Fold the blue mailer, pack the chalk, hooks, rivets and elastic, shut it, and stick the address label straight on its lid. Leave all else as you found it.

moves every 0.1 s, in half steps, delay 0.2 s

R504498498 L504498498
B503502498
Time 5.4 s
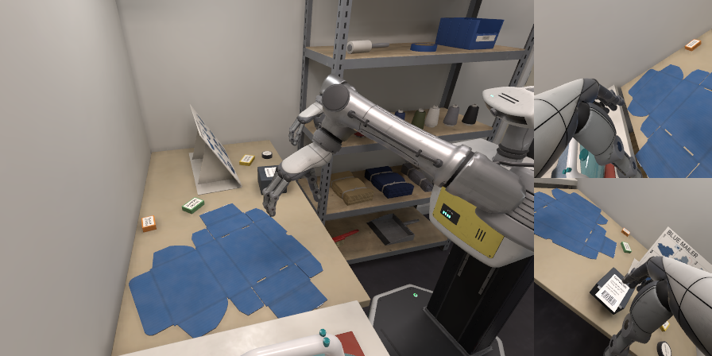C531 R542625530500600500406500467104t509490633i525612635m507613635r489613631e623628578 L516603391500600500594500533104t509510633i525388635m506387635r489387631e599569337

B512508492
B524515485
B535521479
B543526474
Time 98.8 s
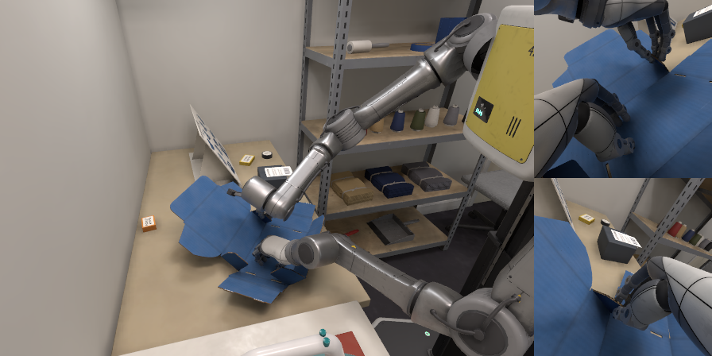C531 R498660453489598517540489591000t517542634i525559635m506555635r489550630e561588464 L504671409488596527581525447027t515471634i525428636m507427636r489428631e593617322

Rt497519492
Rt497519492r500499499 Lt498509502
Rt497519492
R502504495t497519492 L499520498498500496500
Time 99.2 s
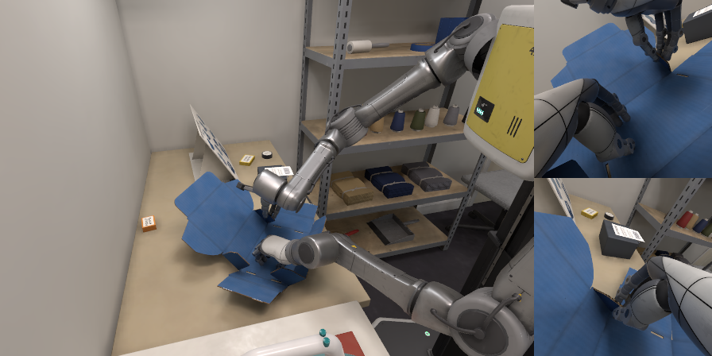C531 R500660453484598511539496592000t517541634i525559635m506555635r489550630e565590473 L504671409488596527581525447028t515472634i525428636m507427636r489428631e592616322

R500506496t497519492 L497520499495500489500t498508502
R501508497t497519492 L497520499495500483500
R501508497t497519493m500492496 L496520500494500481500
R506510498497498499500t497520493r499500500 L498520501494500485500
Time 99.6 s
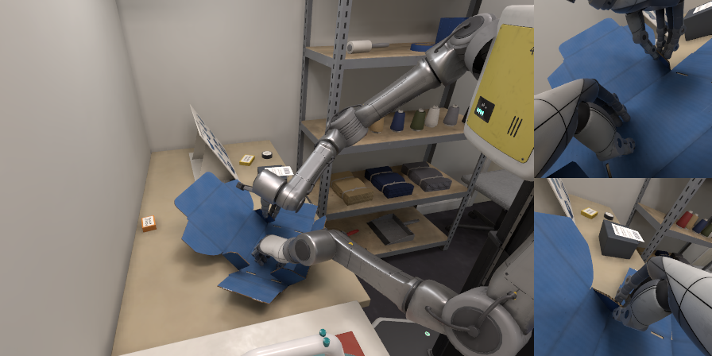C531 R500660453484598511539496592000t517541634i525558635m506555634r489550629e565590473 L504672409494597524582519446027t515471634i525428636m507427636r489428631e589615322

R516510496497494499500t497520493 L501520497497500493500
R526512494497490497500t497520492 Lt499507501
R527516493496490495500t497519492i498490496r501500501 L505518496
R526518496496492495500t497519493
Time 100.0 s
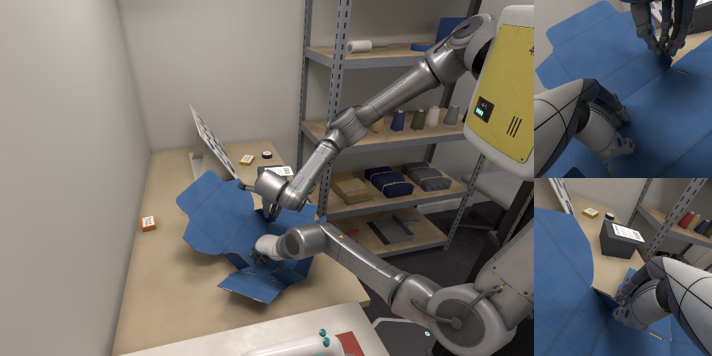C531 R502660453484598511537496593000t517542634i525559635m506555635r488550629e566590475 L503672409503598521583509445028t515472635i525428636m507427636r489428631e583613322

R526522494498492496500t497518493i497489496
R524524495498490496500t497518493 Lt499507501
R523524497498490494500t497518493
R521526498496490495500t496518493i499487495
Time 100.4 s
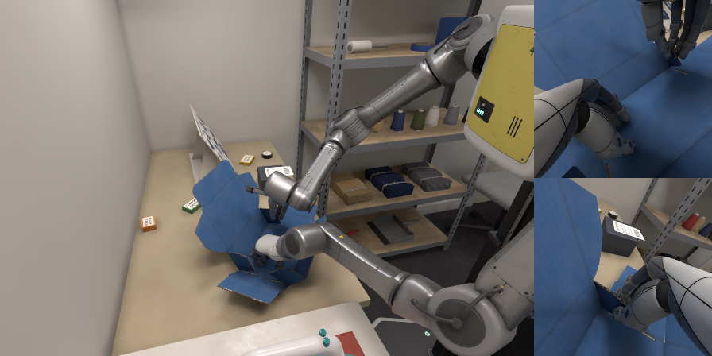C531 R507662452485599509531496595000t517542634i524560635m506554634r489550630e569592478 L504672409503598521583509445027t515471634i525428636m507427636r489428631e583613322

R519526499496490495500t496518493i499487495
R514522498498492496500t496518493m500494497 Lt499507501
Rt496518493i497488495
R501512497t496518493
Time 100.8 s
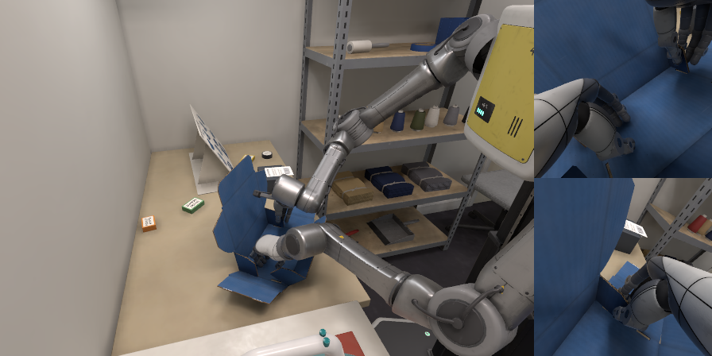C531 R511665452487599506525497597000t517542634i525559635m506553634r489550630e572594480 L504672409503598521583509445027t515471634i525428636m507427636r489428631e583613322

Rt496518493m500495497
Rt496518493
Rt496518493
R493508503499496498500t496518493i499487495 L500516500
R478508509499488498500t496518493e487486505 L498512505
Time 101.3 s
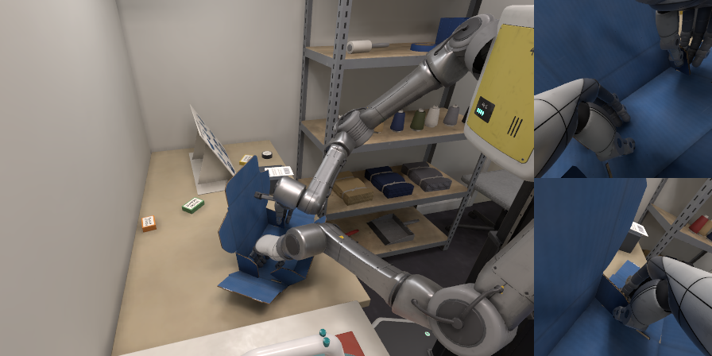C531 R511666452487599506524497597000t517542634i524559635m507554634r489550630e572594480 L504672409503598521583509445027t515471634i525428636m507427636r489428631e583613322

R467508514498482501500t496518493m499496498e482480509 L495512509t499506501
R463508515498482501500t496518493i497488495 L494512511
R465508514497482499500t496518493 L495512513
R464508513497484499500t496518493m500494497 L496512510t499504501
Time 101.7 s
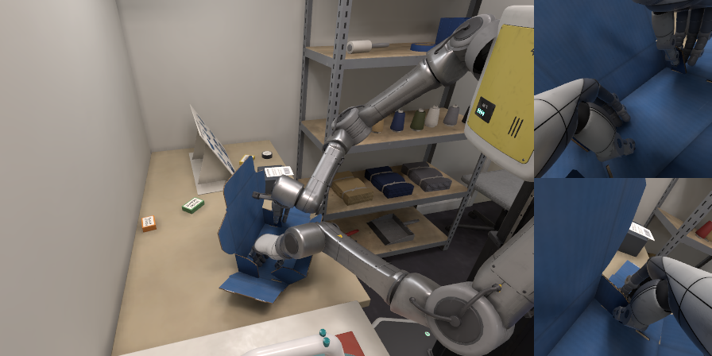C531 R508666453487599505517497599000t517542634i526559635m507554634r489550630e570592482 L503672410503598521583509445028t515472634i525428636m507427636r489428631e582612323

R464508513498484501500t496518493 L496512510
R463508511496484502500t496518493 L493512509t500503501
R463506511496484502500t496518493m499495498 L493510509t500502501
R461506510496486502500t496518493i499489496 L490512508
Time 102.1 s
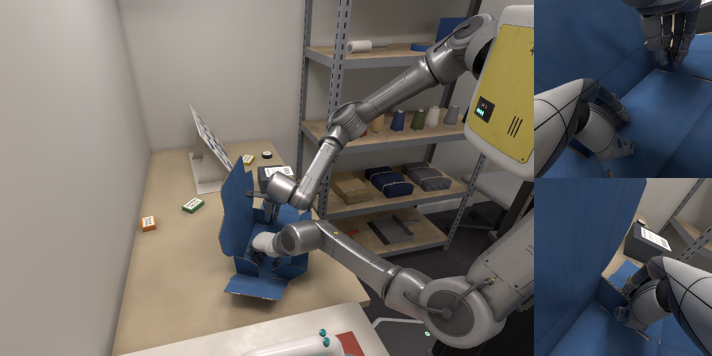C531 R500666456486599502505498600000t517542634i524558635m507554634r489550630e568589483 L501672413503598521583509445029t515473634i525428636m507427636r489428631e580612326

R460506508496488500500t496518493m499495497 L490510508
R462506507494488500500t496518493m499494497e485486495 L492510507
R463506504494488500500t496518493i498490496e486486497 L490510508t500501501
R462506503494488500500t496518493e485488491 L490510508
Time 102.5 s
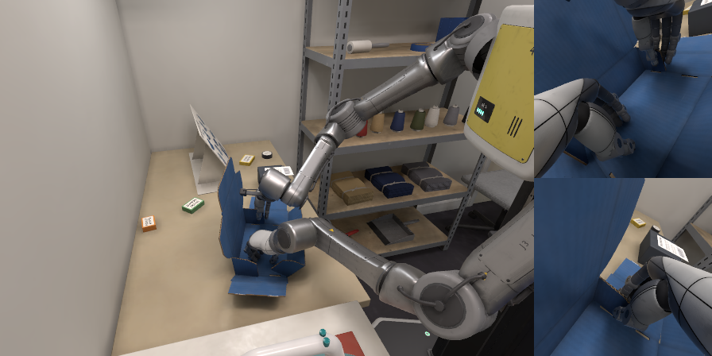C531 R492666457486599498495501600000t517542634i525558635m507554635r489550630e565586483 L499672415503598521583509445028t515472635i525428636m507427636r489428631e578611328

R461506501494488500500t496518493m500493496 L490510506t500501500
R461506501494490500500t496518493 L490510506
R470506501494492500500t496518493 L493510503
Rt496519493m500494497 L496510502
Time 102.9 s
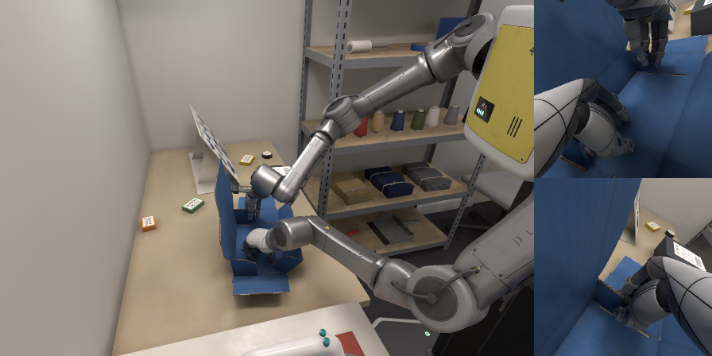C531 R484666458486599492486506599000t517542634i525557635m506554634r489550630e562583482 L496672416503598521583509445028t515471635i525428636m507427636r489428631e576610331

R497506499t496519493i499492497
Rt496519492
Rt496519493
Rt496519493m499495498
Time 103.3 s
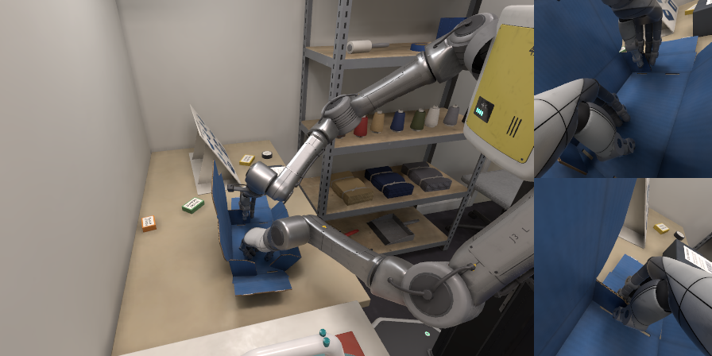C531 R480666458486598489483508598000t517541634i525557635m507554634r489550630e561582481 L495672417503598521583509445028t515471634i525428636m507427636r489428631e575609332

Rt496519493
Rt496519493 Lt500501501
R503510497500504500500t496519493m499494497
R507512491499510503500t496519493 L502512499
R509518490498510501500t496519493 Lt500501500
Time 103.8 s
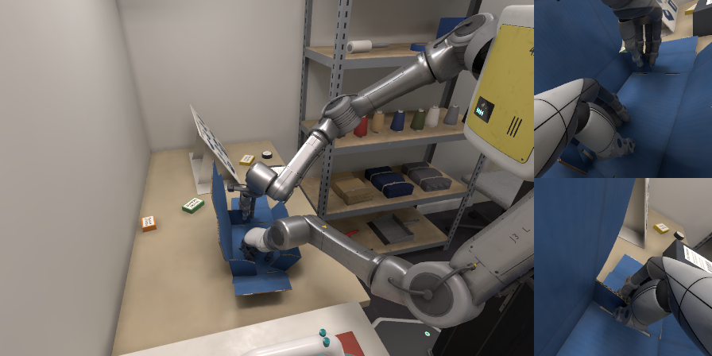C531 R480666457486598489483508598000t517542634i525557635m507555634r489550630e561582481 L495672417503598521583509445027t515471634i525428636m507427636r489428631e575609332

R508526494497506497500t496519493
R506524498497502497500t496519492 Lt500501500
R504518498t496519493 Lt500500501
Rt496519493
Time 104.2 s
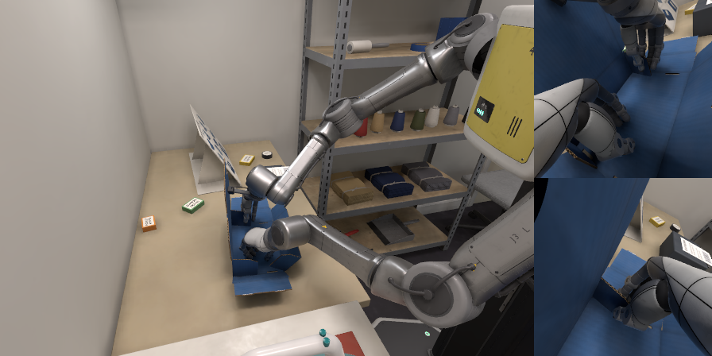C531 R481668456485598489489510599000t517542634i525557635m506554634r489550630e562584479 L495672417503598521583509445027t515471634i525428636m507427636r489428631e575609332

Rt496518493
Rt496519493 Lt500501500
Rt496519493 L500512500e487492488
Rt496519492 Le463476472
Rt496519492 Le449466465
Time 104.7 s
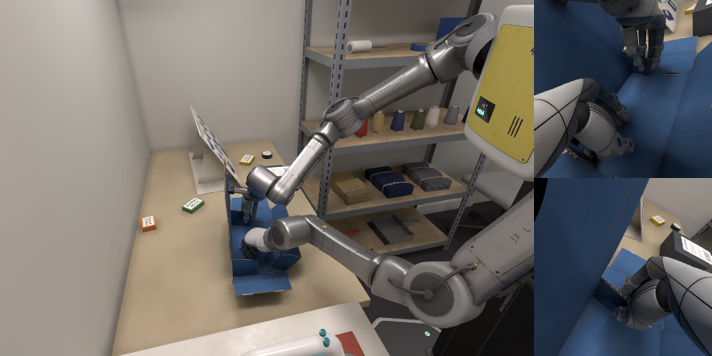C531 R481669456485598488489510599000t517542634i525557635m506554634r489550630e562584479 L495672417503598521583509446027t515471634i525428636m507427636r489428631e575609332

Rt496519493 Le447460470
Rt496518493 Le447458476
Rt496518493i497491496 Le450456484
Rt496519493 Le453456491
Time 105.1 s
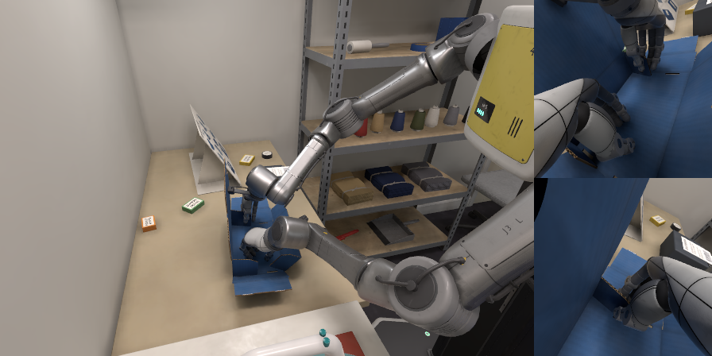C531 R481669456485598488489510599000t517542634i525557635m506554634r489550630e562584479 L495672417503598521583509446027t515471634i525428636m507427636r489428631e565602325

Rt496519493 Le456456499
Rt496519493i499490496 Lt500500501e458458504
Rt496519493 Le468466507
Rt496519493
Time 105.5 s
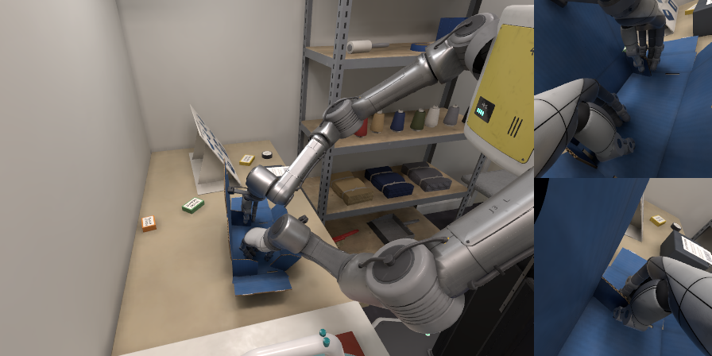C531 R481669456485598488489510599000t517542634i524557635m506554634r489550630e562584479 L495672417503598521583509446027t515471634i525428636m507427636r489428631e554591322

Rt496519493i498491496
Rt496519493m500495498
Rt496519492
Rt496519492
Rt498530486i497484493m499492496r500499499 L500484494t499504501i500497500m500497500r500496500e495490487
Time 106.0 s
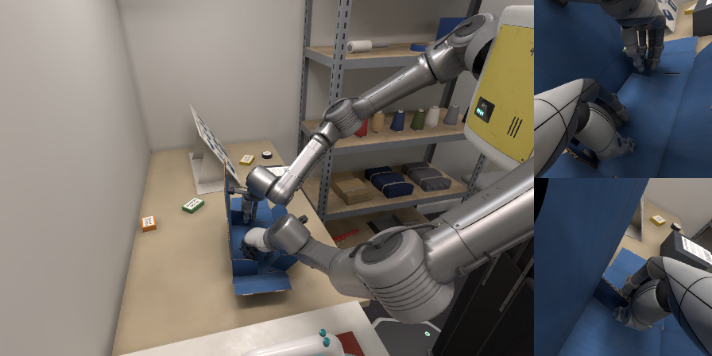C531 R481669456485598488489510599000t517542634i525557634m507554634r489550630e562584479 L495672417503598521583509445027t515471634i525428636m507427636r489428631e548586322

Rt499535482i496481491m499490495r500498499 L498440484t499509500i500493500m500494500r500493500e476458462
Rt505538479i496480490 L499404477i500493500m500493500r500493500e466436445
R504514498499500498500t505538479r500498499 L506396467501500502500e468430438
Rt505538480m498489495r500499500 L519408456503502507500t500501500e487444425
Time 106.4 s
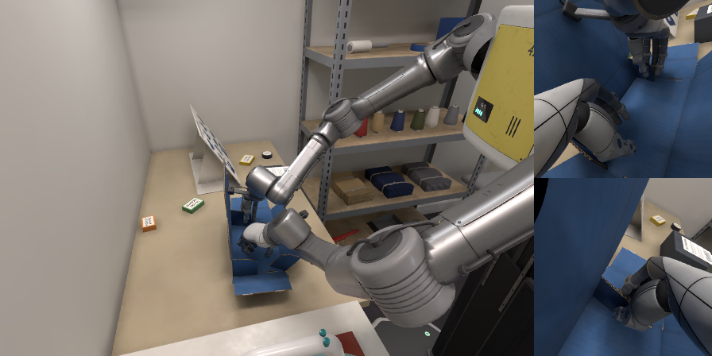C531 R481669456485598488490510599000t517542633i527557634m507554634r489548630e562584479 L495663415503598521583510445037t514476635i525423636m507423636r489422632e546581318

R503514497t505538480 L535426438506506510500
Rt505538480r500501500 L546448423507502512500
Rt505537479r500502500 L552468412507494512500
Rt505537479 L545484415506482508500
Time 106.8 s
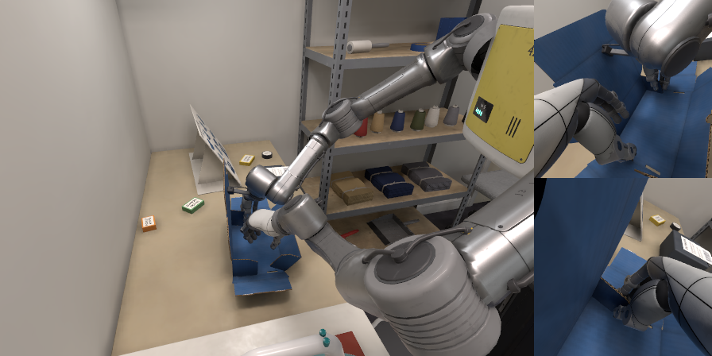C531 R481669456485598488490510599000t517543633i526557634m507555634r489547629e562584479 L500645404496597524581517445043t514479634i525420636m507420636r489420632e544570300

Rt505537480r500499499 L533496428503472503500e554522443
Rt505537480 L521506442501466497500e542520465
Rt505537480i494480490m499488494 L514510449500462496500e537522479
Rt505537480 L513512452500462496500e531522487
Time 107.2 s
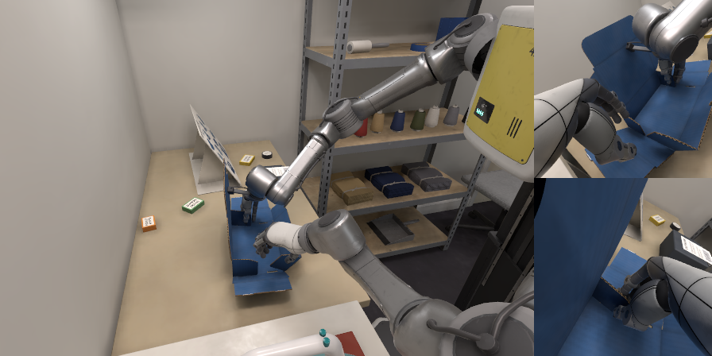C531 R481669456485598488490510599000t517543633i527557634m507555634r489548629e562584479 L508642386487596526588523459043t514479635i525420636m507420636r489420632e557575282

Rt505537480 L512512454500462496500e529522490
Rt505537480m496487493 L510510455500462494500
Rt505537480 L510512457500462494500
Rt505537480 L512512456500462494500
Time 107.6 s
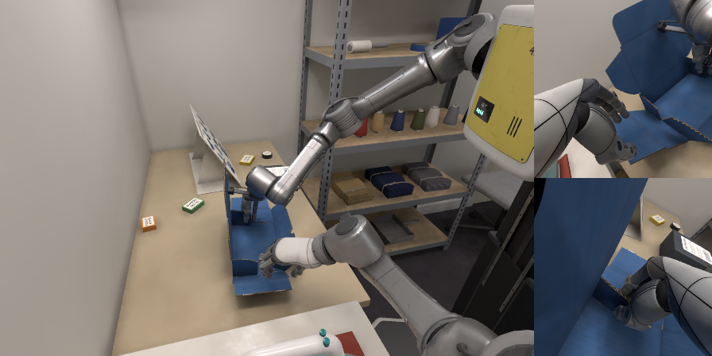C531 R481669456485598488490510599000t517543633i525557634m509555635r489547628e562584479 L510644375484596523597520486043t514479635i525420636m507420636r489420632e565579278

Rt505537480 L512510456500462496500
Rt505537480 L509506468498472496500e511512500
Rt505537480m496486492 L504504488499488498500
Rt505537480
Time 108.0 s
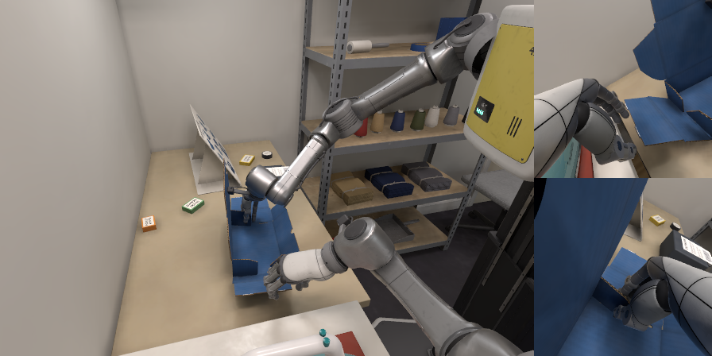C531 R481669456485598488490510599000t517543633i525557634m509555635r489547628e562584479 L512647365482596519598516513043t514479635i525420636m507420636r489420632e572585276

Rt505537480i495481490
Rt505537480
Rt505537480i495481491
Rt505537480
Rt505537480 L501498502
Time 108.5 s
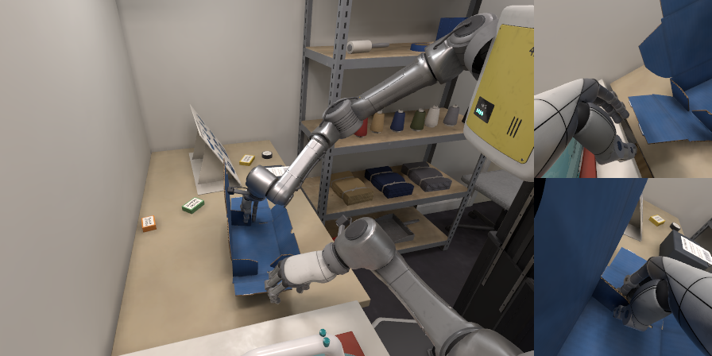C531 R481669456485598488490510599000t517543633i527557634m509555635r489547628e562584479 L512647365482597518598515516043t514479635i525420636m507420636r489420632e572585276

Rt505536480i497480490
Rt505536480
Rt505536480
Rt505536480i497481490m496485491
Rt505536480 L503506501502498499500t500501500i500499500r500499500
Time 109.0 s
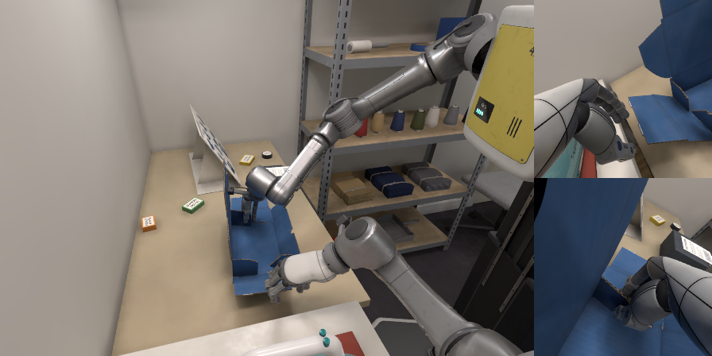C531 R481669456485598488490510599000t517543633i524557635m509555635r489547628e562584479 L512647365482597518598515516043t514479635i525420636m507420636r489420632e572585276

Rt505536481 L515534500512490497500t499504500i500496500m500496500r500495500
Rt505536481 L526558500523484497500t499507500i500492500m500492500r500492500
Rt505537480i497480490m497489495 L520560502527490502500t498510500i500490500m500490500r500490500e547534498
Rt505537480 L511550511522500506500t498510500i500489500m500490500r500490500
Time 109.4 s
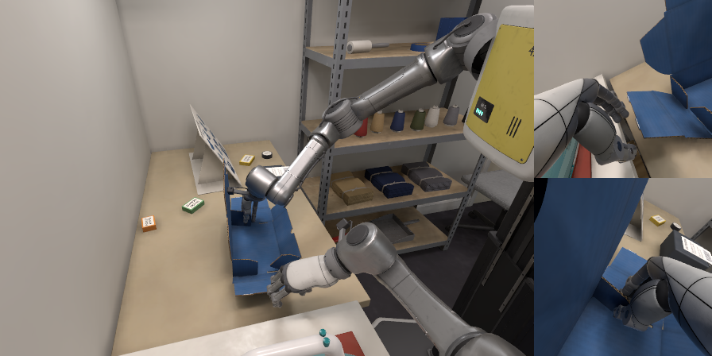C531 R481669456485598488490510599000t517543633i523557634m509555634r489547628e562584479 L514652365482596523597513521048t513481635i525417636m507417636r488416632e574587277

Rt505537480m498488494 L505528528511500506500t498511499i500490499m500490499r500490500
Rt505537480 L503504544501494508500t498511499i500490499m500489499r500490500
Rt505537480 L503484549495494515500t498511499i500490500m500489500r500489500
Rt505537480 L504474548493498525500t498510500i500489500m500489500r500489500e498526542
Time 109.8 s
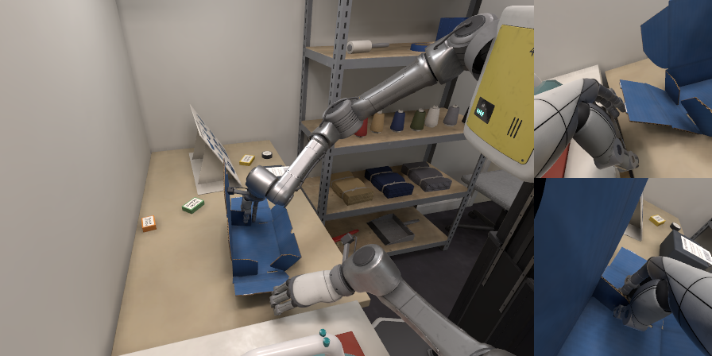C531 R481669456485598488490510599000t517543633i526557635m509556635r489547628e562584479 L516660369478591535596513526075t511494634i525403635m507404635r488403632e582594278

Rt505537480 L503476549492500529500t498510499i500488499m500490500r500490500e497526546
Rt505537480 L501480549491498530500m500493500r500493499e498530553
Rt505537480 L500486552491496530500e496532560
Rt505537480i494479489 L497492555491496530500e497530566
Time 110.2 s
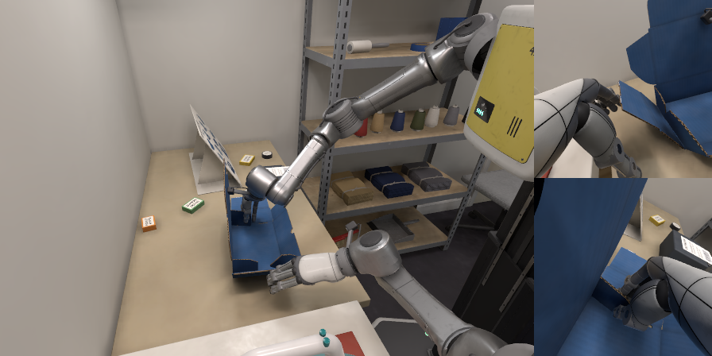C531 R481669456485598488490510599000t517543633i526557634m510556635r489547628e562584479 L516655379461587529591532527104t509508633i525387634m507389635r488389632e583601288

Rt506537480 L498500557491496530500i500501500e497528572
Rt506537480 L499504556490494528500i500502500e499526576
Rt506537480 L499506550492490518500e502524575
Rt506537480 L500506543494486507500i501501500e505522571
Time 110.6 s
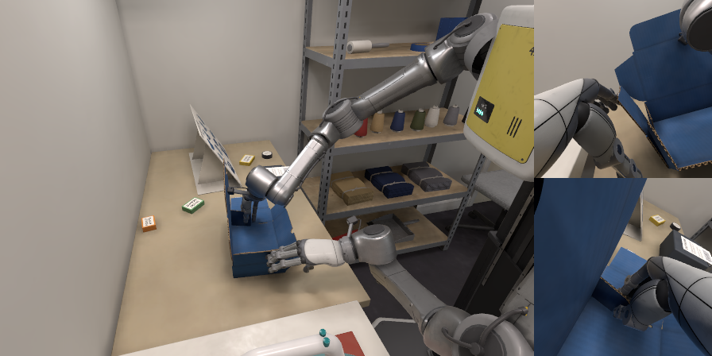C531 R481669456485598488490510599000t517543633i526557634m510556635r489547628e562584479 L515654391441578521580553527104t509510633i524386634m507387635r488386631e582608302

Rt506537480 L501506539496482502500i501504502e507518571
Rt506537480 L503506533496482500500i501507502
Rt506537480 L501504519i500507502
Rt506537480 L500500506i500505501
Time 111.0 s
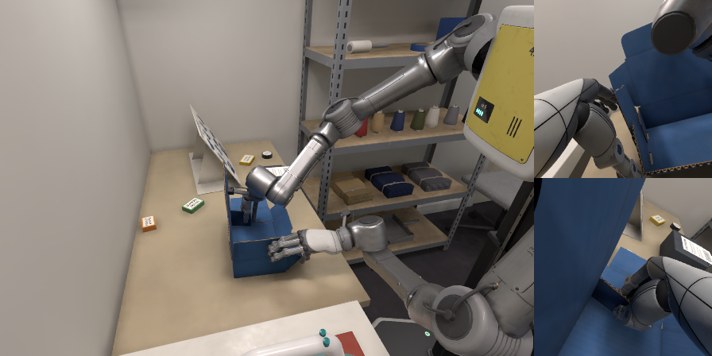C531 R481669456485598488490510599000t517543633i526557634m509556635r489547628e562584479 L515655399435575512574559532104t509510633i525387634m507387635r488386631e584613318

Li500504501
Li500505502
L502500504500496500500t501494501m500502500r500503500
L512504513498488501500t501491502i501504500m500506500r500507500
